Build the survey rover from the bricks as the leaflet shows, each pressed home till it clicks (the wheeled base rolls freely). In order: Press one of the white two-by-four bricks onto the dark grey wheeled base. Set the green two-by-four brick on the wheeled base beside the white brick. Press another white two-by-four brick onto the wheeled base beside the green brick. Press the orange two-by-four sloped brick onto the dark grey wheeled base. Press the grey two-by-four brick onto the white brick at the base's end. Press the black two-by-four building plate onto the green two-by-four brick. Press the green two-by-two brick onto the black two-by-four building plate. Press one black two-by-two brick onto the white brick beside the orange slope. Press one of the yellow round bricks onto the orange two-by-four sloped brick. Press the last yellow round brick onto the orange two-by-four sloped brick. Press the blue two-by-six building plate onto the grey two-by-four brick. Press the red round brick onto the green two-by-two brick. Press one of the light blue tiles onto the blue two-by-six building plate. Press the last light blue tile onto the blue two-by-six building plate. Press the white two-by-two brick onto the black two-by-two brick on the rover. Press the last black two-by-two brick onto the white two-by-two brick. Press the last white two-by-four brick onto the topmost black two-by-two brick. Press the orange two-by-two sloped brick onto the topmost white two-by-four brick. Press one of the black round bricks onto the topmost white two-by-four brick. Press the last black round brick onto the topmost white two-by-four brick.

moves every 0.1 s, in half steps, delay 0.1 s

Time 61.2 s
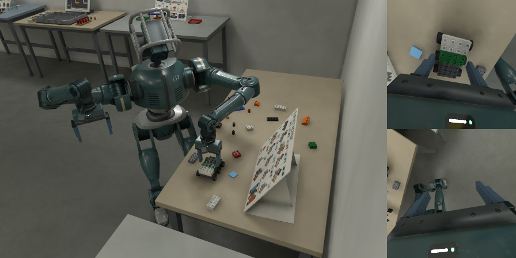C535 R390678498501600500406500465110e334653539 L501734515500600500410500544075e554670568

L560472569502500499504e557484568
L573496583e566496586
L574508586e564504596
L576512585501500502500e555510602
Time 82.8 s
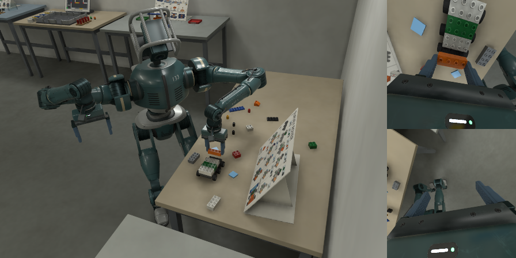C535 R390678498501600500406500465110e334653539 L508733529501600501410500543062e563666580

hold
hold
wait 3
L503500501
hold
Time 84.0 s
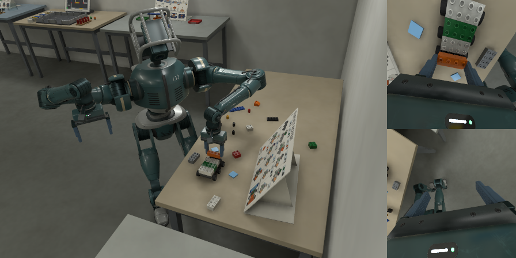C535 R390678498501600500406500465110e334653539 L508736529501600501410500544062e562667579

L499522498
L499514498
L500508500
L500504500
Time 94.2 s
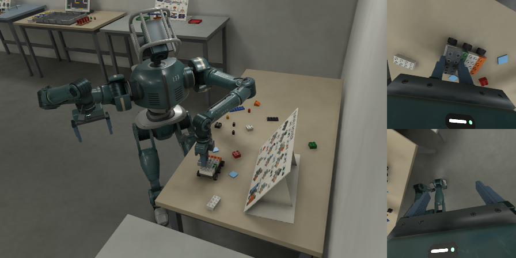C535 R390678498501600500406500465110e334653539 L496731509500600501534499594030e548669563

L506518488500516500500e496502497
L502512495
hold
L500500500
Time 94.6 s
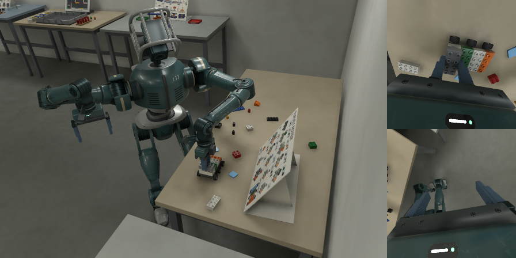C535 R390678498501600500406500465110e334653539 L497734507501600501544499590030e547670562

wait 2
L501502502500496500500
L502504504500492500500
L502506504500492500500
hold
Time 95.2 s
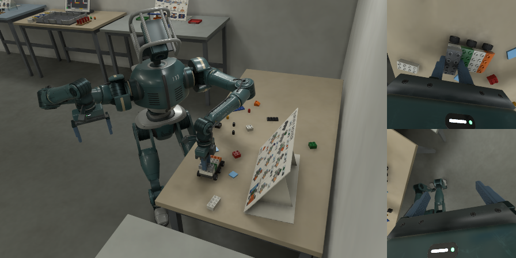C535 R390678498501600500406500465110e334653539 L498734507500600501541499591030e547670562

L500504500
L500504500
L500506500
L500506500
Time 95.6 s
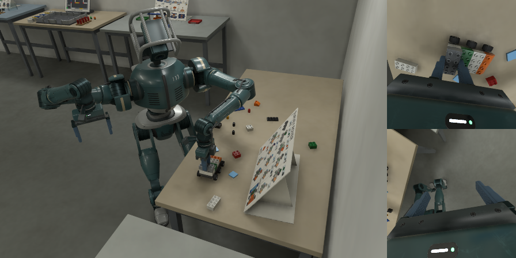C535 R390678498501600500406500465110e334653539 L498735508500600501539499592030e547671563

hold
hold
L501510502
L501516502501500502500
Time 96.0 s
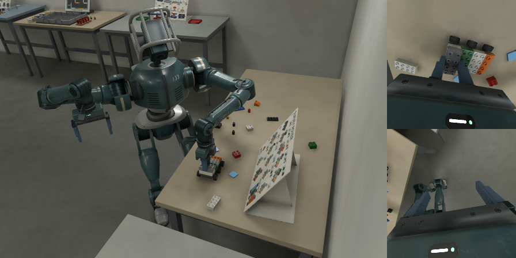C535 R390678498501600500406500465110e334653539 L498736507500600500539500592030e547671563

L501524502
L501530502
L502530504
hold
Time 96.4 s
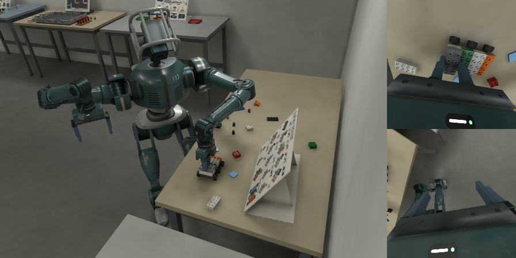C535 R390678498501600500406500465110e334653539 L498736507500600500539501592031e548672563

L502518504
L502510504
L501506502
L501504502
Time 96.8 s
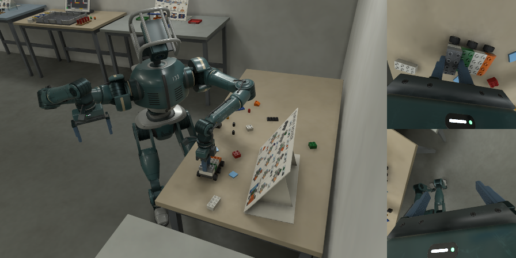C535 R390678498501600500406500465110e334653539 L498736507500600500539500592030e548672563

L501502502
hold
hold
hold
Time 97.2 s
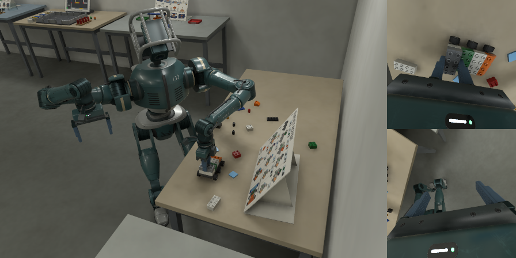C535 R390678498501600500406500465110e334653539 L498736508500600500539500592030e548672563

hold
hold
hold
L500502500500500500512
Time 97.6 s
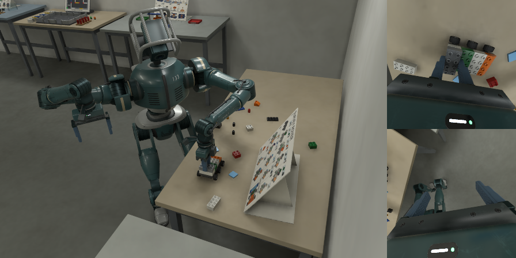C535 R390678498501600500406500465110e334653539 L498736508500600500539500592030e548672563

hold
hold
hold
L500494500
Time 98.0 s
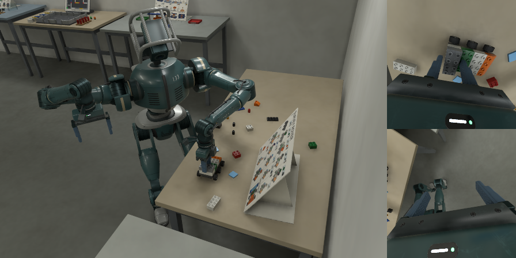C535 R390678498501600500406500465110e334653539 L498737508500600500539500592042e548672563

L500480500
L500458500
L504430503500498500500
L515422517500492500500e516458519
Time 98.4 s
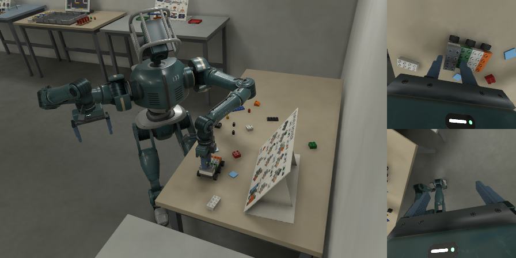C535 R390678498501600500406500465110e334653539 L498731508500600500539500592042e548670563

L539448544500478500500e540464541
L561482566502468499536
L571504579503462501500
L572514581501460502500
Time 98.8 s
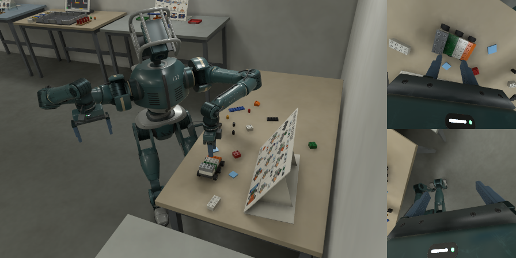C535 R390678498501600500406500465110e334653539 L507721518500600500523500597049e556664571

L572518581500460500500
L572518581502462499500
L569516580503462501500e549508598
L569516580501462502500
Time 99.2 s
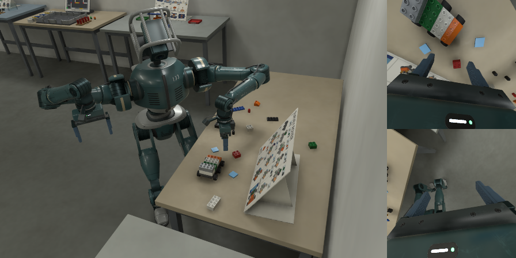C535 R390678498501600500406501465110e334653539 L522725535500600500495500600078e569666590

L571514579500462500500
L572516581502462499500
L571516579502462499500
L571516579502462499500
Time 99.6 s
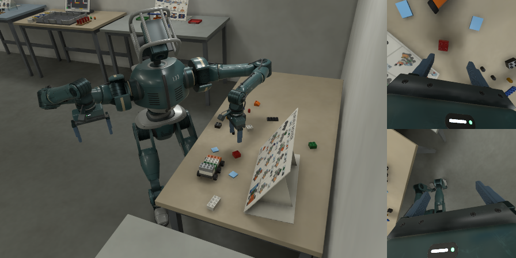C535 R390678498501600500406501465110e334653539 L537728552500600500467500594078e577669613

L571514579502462499500
L571514579502462499500
L571516579500462500500
L571516579500462500500
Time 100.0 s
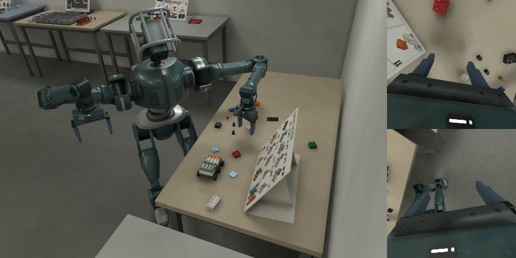C535 R390678498501600500406501465110e334653539 L552731569500600500442500581078e577675637

L571516579502460499500
L571514579502460499500e460524588
L571514579502462499500e457528582
L573516578500462500500
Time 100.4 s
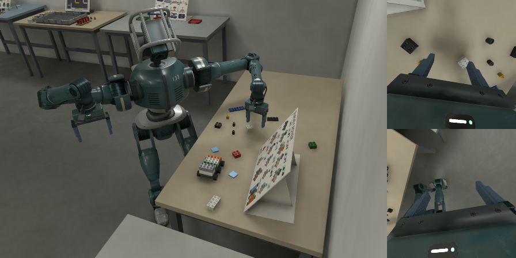C535 R390678498501600500406501465110e334653539 L567734586500600500421500561078e569679658

L572516581500462500500
L572516581502462499500
L571516579502462499500
L571518575501462497500e468508535
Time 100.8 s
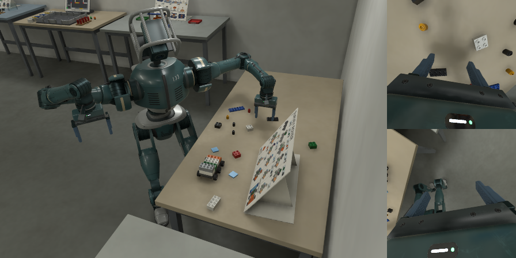C535 R390678498501600500406500465110e334653539 L582738603499600500407499537078e560683673

L566522573501464497500e472510529
L553528561502472499500e482508518
L533532537500482500500e489506510
L514530515
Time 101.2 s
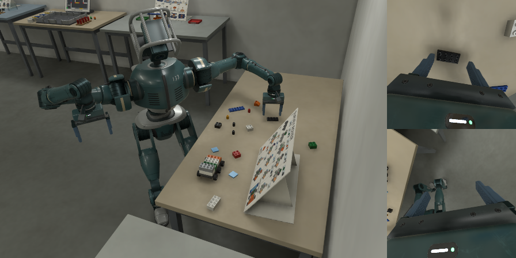C535 R390678498501600500406500465110e334653539 L595743617500600501401499514078e554685679

hold
L500504500
hold
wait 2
L501508497
